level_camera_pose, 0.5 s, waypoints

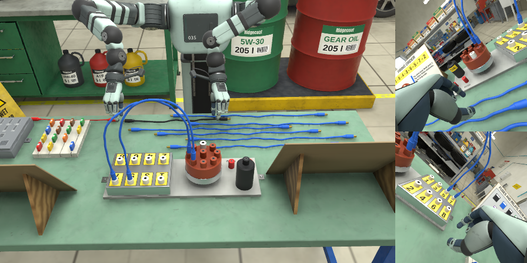R -289 709 978, 4 99 -12, -18 -11 -98, 14, tips 13 21 104, 13 59 105, 6 36 62, -8 34 55. L 48 746 1024, -14 96 -22, -34 17 93, 14, tips 13 -21 104, 13 -58 106, 5 -37 62, -9 -34 55. Base. Camera 856, -1 63 78, 100 2 0
R428677494504599488482489402014t500500500i500500500m500500500r500500500 L512687506486596478466517593014t500500500i500500500m500500500r500500500 B500500500

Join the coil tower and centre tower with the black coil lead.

R425702534451587500499500400014r500500499 L523702534520598500499500600015
